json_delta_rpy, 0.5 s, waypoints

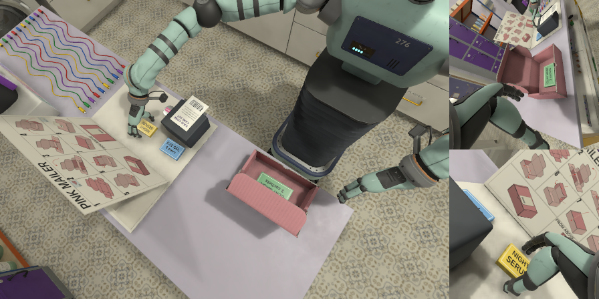R 640 -512 872, 1 0 -100, 100 2 1, 63, tips 13 1 104, 18 77 106, 3 77 105. L 470 150 1035, 12 16 -98, -76 65 2, 81, tips 13 11 103, 18 -89 104, 3 -90 105. Base. Camera 698 -23 1591, -21 -26 -94, -61 79 -9

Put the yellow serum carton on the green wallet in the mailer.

{"right": {"position": {"x": 0.1, "y": 0.3, "z": 0.6}, "grip": 0.64, "thumb": {"thumb_x": 0.1, "thumb_y": 6.7, "thumb_z": 0.0}, "index": {"index_x": 0.0, "index_y": -5.2, "index_z": 0.0}, "middle": {"middle_x": 0.0, "middle_y": -6.8, "middle_z": 0.0}}, "left": {"position": {"x": 0.0, "y": 0.0, "z": -0.2}, "thumb": {"thumb_x": 0.6, "thumb_y": -0.9, "thumb_z": 0.1}, "index": {"index_x": 0.0, "index_y": -0.9, "index_z": 0.1}, "middle": {"middle_x": -0.8, "middle_y": 0.7, "middle_z": 0.4}}}
